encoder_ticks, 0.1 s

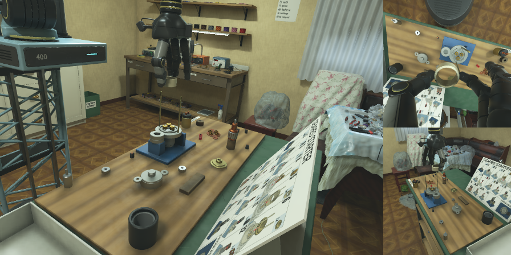R joints 17 20 28 125 -17 37 -72, 564 63 288, 1 -1 -100, -9 100 -1, 52, tips 0 -39 176, 30 95 176, 0 36 178, -30 95 176. Torso joints 629. Base. Camera 913 -564 426, -35 86 -38, 91 41 10
2243,2277,2370,3476,1856,2470,1231,52,0,-39,176,30,95,176,0,36,178,-30,95,176,629,0,0,2048

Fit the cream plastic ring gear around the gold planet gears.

2183,2323,2371,3488,1805,2427,1244,37,0,-28,174,30,95,176,0,18,173,-30,95,176,629,0,0,2048
